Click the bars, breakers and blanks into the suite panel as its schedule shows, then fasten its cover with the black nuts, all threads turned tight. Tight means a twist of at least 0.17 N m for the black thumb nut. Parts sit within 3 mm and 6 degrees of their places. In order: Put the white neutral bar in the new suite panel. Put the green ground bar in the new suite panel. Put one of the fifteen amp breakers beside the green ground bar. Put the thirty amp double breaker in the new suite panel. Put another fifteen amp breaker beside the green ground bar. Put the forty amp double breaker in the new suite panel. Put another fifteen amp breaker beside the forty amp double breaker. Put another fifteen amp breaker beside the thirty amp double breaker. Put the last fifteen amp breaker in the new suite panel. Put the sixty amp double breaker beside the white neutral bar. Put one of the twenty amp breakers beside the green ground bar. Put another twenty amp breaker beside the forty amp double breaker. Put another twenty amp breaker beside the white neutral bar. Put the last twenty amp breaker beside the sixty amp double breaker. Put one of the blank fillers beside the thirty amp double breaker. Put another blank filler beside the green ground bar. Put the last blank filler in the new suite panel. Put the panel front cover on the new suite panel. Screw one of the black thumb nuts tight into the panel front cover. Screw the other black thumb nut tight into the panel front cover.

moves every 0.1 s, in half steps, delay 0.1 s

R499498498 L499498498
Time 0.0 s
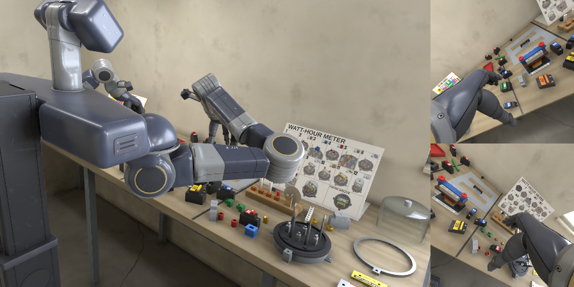C520 R505593502500600500559500580096t515488623i521606624m504606625r487607622l472604602e537568424 L420596559500600500440500420096t515512623i521394624m504394625r487393622l472396602e339589534

hold
Li501500500r500511501l500502501
Li502500500m501500500r500542494l502524507
Li502500500m502500500r502563467l506554496
Lr503551448l507561468
Ll505539455
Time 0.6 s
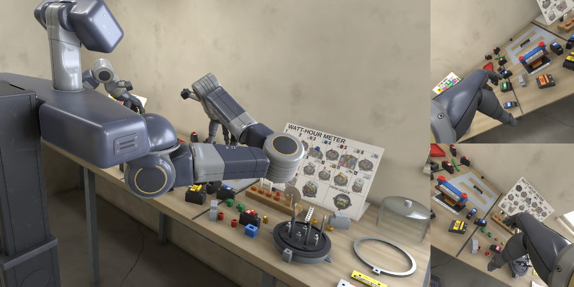C520 R505593502500600500559500580096t515488623i521606624m504606625r487607622l472604602e537568424 L420596559500600500440500420096t515512623i523395624m505394625r488450602l476438606e339589534

Ll501511465
Ll500499484
Lr500499495l500499494
hold
Ri501500500r500489501l500498501
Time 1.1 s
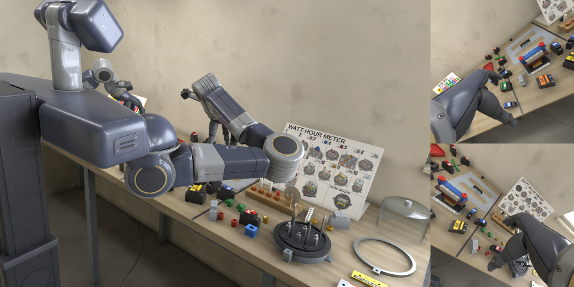C520 R505593502500600500559500580096t515488623i521606624m504606625r487607622l472604602e537568424 L420596559500600500440500420096t515512623i523394624m506394625r490460568l478461561e339589534

Ri502500500m501500500r500458494l502476507
Ri502500500m502500500r502437467l506446496
Rm502500500r503449447l507439468
Rr502477457l505461455
Rl501489465
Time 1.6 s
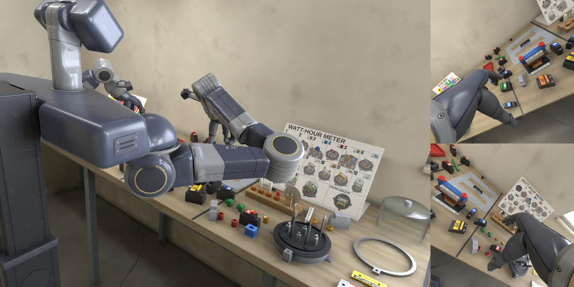C520 R505593502500600500559500580096t515488623i523606624m506606625r490540580l478541586e537568424 L420596559500600500440500420096t515512623i523394624m506394625r490460566l478461560e339589534

Rr500500496l500500486
Rr500500498l501500496 Lt500499500i501502501m500501500
Rr500500498l501500498 L507500498500502500500t500491501i501512501m500509500
Rr500500498l501500498 L519500497500506502500t500488501i500514501m500512500
R500500498r500500498 L554498497497514503500t500486501i500512500m500512500
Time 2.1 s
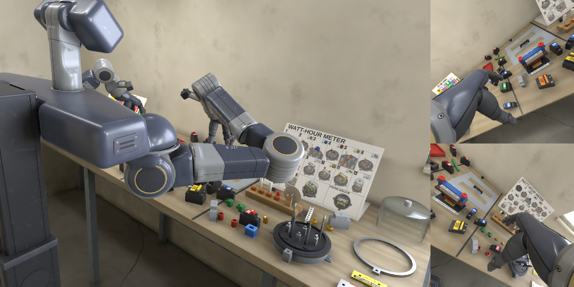C520 R505593502500600500559500580096t515488623i523606624m506606625r490539569l479538562e537568424 L421597559500600499440499420091t515507624i524403626m506399625r490460566l478461560e340589534

Rr500500498l500500499 L598498498495526505500t500489500i500510499m500512500
L632500499494534507500t500489500i500511500m500512500
Rr500501499l500501499 L651498499494538509500t500487500i500512500m500512500e627464545
Rr500501499 L656500496494542509500t500487500i500512500m500512500e634460532
L656504494494542509500t500489500i500512500m500512500e638468517
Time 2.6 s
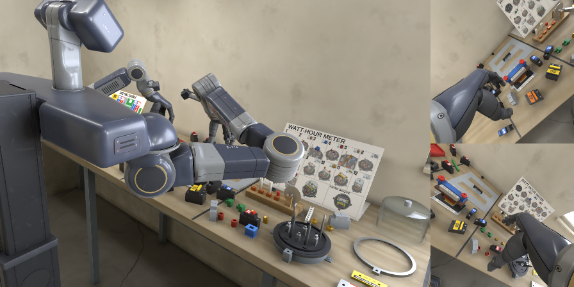C520 R505593503500600500559500580096t515488623i523606624m506606625r490540567l479539560e537568424 L452596559492600494420490441053t515487624i524421625m506418625r490460566l478461560e363583545

L654524496496540507500t500491500i500507500m500512500e642480501
L649550497498540508500t500492500i500505500m500505500
L630570498498536508500t500497500i500503500m500505500
L606578498499528506500t500497500
L571568497500518502500t500494499i500504500m500505499r500500499l500500499
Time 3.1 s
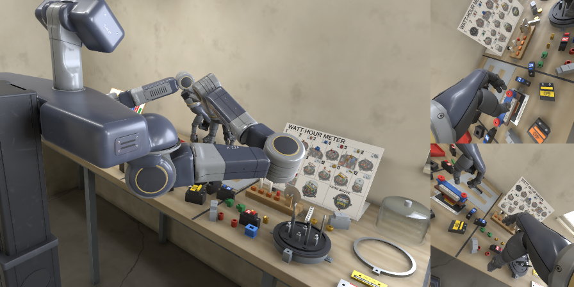C520 R506593502500600500559500580096t515488623i523606624m506606625r490540566l479539560e537568424 L491608558481598494406480474029t515476624i524432625m506431625r490460566l478461560e401578544

R497498497 L535550499502510500500t501481495i499510498m500510497r500500497l501500497
L510528501502504500500t500499500i500499500m501499500r499500500l501500500
L500512500500502498500t500505501i500497500r500500501
Ll500500501
hold
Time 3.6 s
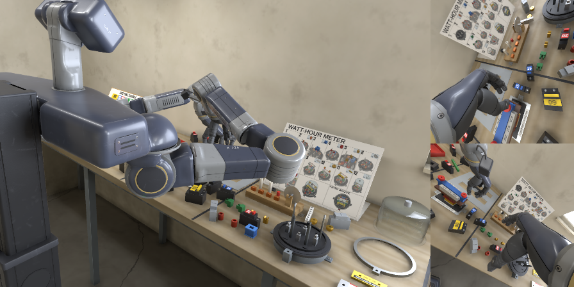C520 R505593502500600500559500580096t515488623i523606624m506606625r490540566l479539560e537568423 L499618558479598496404479481022t515471624i524434625m507433625r490460566l479461560e411582540

hold
hold
hold
L494496499
hold
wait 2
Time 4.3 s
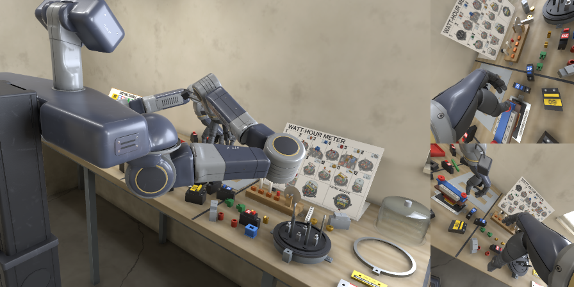C520 R506593502500600500559500580096t515488623i523606624m506606625r490540566l479539560e537568424 L499618558480598496404479481025t515473624i524433625m507432625r490460566l479461560e410582540

B502501496
B508502487
B515503475
B523504462
B529506451
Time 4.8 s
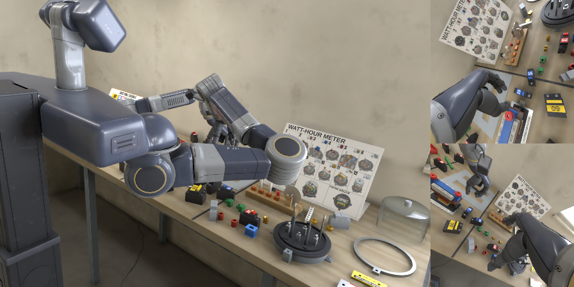C520 R511592501500600500564500577096t515488623i523606624m506606625r490540566l479539560e538568422 L507617557480598497403480486025t515473624i524433625m507432625r490460566l479461560e416582543

B535507442
B539507435
B543507429
B545508425
B545508424
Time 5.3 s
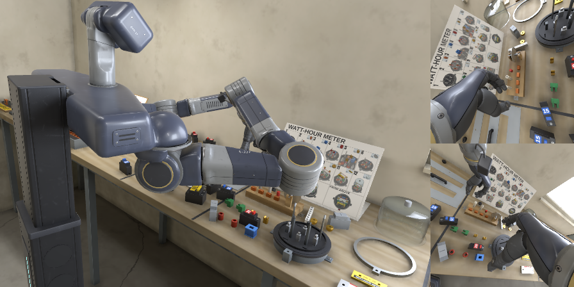C520 R537593493500600500580500560096t515488623i523606624m506606625r490540566l479539560e544568410 L547618549480598502403480509025t515473624i524433625m507432625r490460566l479461560e453582555

B544507426
B542507429
B539507435
B534506442
L494498499 B529505452
